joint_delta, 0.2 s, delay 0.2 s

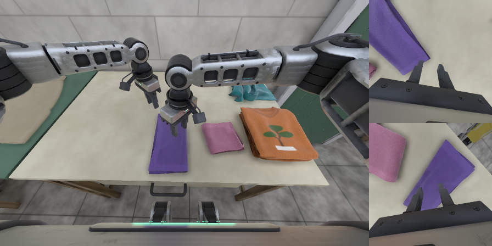R joints 89 14 -96 101 90 -82 38, 367 19 875, -4 4 -100, -75 65 5, 39. L joints 90 30 -99 79 95 -80 3, 514 138 864, -3 -5 -100, 72 69 -5, 36. Torso joints 366. Base. Head 0 52. Camera 115 0 1232, 62 0 -79, 0 -100 0

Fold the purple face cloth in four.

R488514506404518507229500 L485499514484512493325500 T503 B500500500
